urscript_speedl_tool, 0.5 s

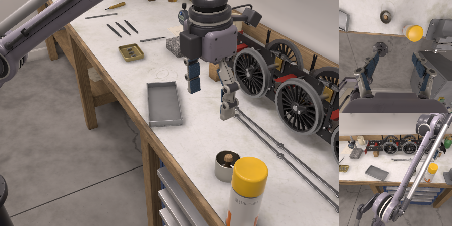R 66 357 501, 6 100 0, 52 -3 -85, 86. Camera 654, -1 61 79, 100 2 0

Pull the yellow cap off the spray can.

speedl(in_tool([0.057, 0.141, 0.147, -0.10, 0.11, -0.06]), a=5)
rq_move(48)
